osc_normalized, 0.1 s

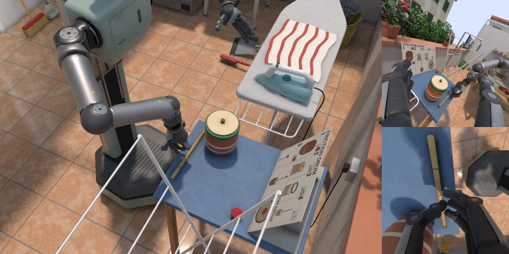R 471 -145 66, 9 11 -99, -99 -6 -10, 0, tips 0 -5 142, 23 4 145, 0 12 147, -23 4 145. L 466 258 414, 63 -77 -7, -70 -60 39, 126, tips 0 76 145, 23 -74 147, 0 -74 147, -23 -74 147. Base. Camera 1016 -853 1364, -35 50 -79, 83 56 -1

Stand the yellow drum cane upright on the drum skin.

[0.031, 0.035, -0.021, -0.042, 0.037, -0.001, 0.58, 0.000, 0.000, 0.000, 0.000, 0.000, 0.000, 0.000, 0.000, 0.000, 0.000, 0.006, -0.004, 0.002, 0.004, -0.002, 0.000, 0.000, 0.000, -1.00, 0.000, 0.000, 0.000, 0.000, 0.000, 0.000, 0.000, 0.000, 0.000, 0.000, 0.000, 0.000, 0.000, 0.000, 0.000]
